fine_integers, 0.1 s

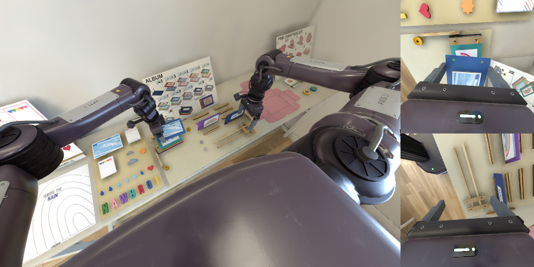R 364 -457 156, -9 12 -99, 96 -25 -11, 110. L 537 -53 123, 5 -7 -100, 99 -15 6, 99. Base. Head -31 58. Camera 116 -38 705, 45 -27 -85, -51 -86 0
36401,-45709,15579,-23710,-18275,-92,10990,53669,-5277,12266,23164,19953,-104,9872,0,0,0,-5368,10115

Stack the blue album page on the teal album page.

35733,-49127,13142,-22771,-21038,-33,10990,54012,-4157,10806,22384,21939,-51,8772,14,-6,-3,-5362,10114
